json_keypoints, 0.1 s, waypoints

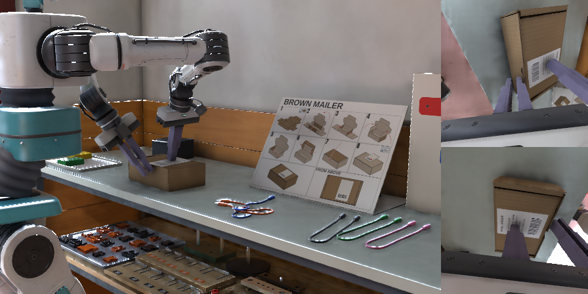R 493 -6 84, 7 34 -94, -100 7 -5, 0. L 388 -16 56, 49 -28 -82, 85 -5 52, 11. Base. Camera -577 -1350 393, 68 72 -16, 72 -69 0
{"right": {"points": [484.4, -46.6, 196.6, 503.0, -6.4, 84.6, 483.1, -5.1, 83.6]}, "left": {"points": [329.3, 18.0, 155.1, 401.5, -16.8, 64.5, 374.8, -15.3, 48.1]}, "base": [0.0, 0.0, 0.000]}

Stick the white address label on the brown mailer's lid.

{"right": {"points": [451.8, -40.1, 186.9, 467.5, -0.1, 74.4, 447.6, 1.0, 73.8]}, "left": {"points": [331.6, 16.6, 154.3, 405.4, -17.1, 64.4, 378.3, -15.5, 47.3]}, "base": [-0.1, 0.0, 0.000]}
